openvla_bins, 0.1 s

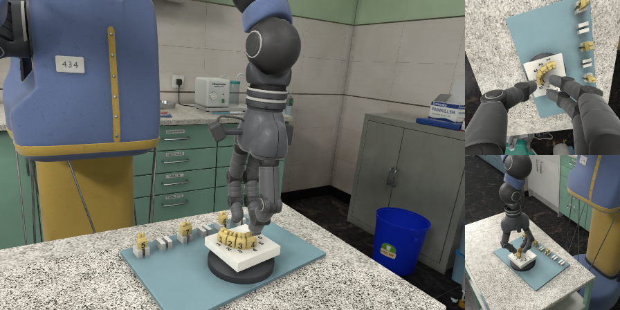R 31 99 537, -10 95 28, -32 -30 90, 19, tips 0 -22 176, 15 21 178, -15 18 177. Base. Camera 1201, 6 -96 -27

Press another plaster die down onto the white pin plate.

110 125 129 126 126 125 32 128 128 128 128 128 128 128 128 128 128 128 128
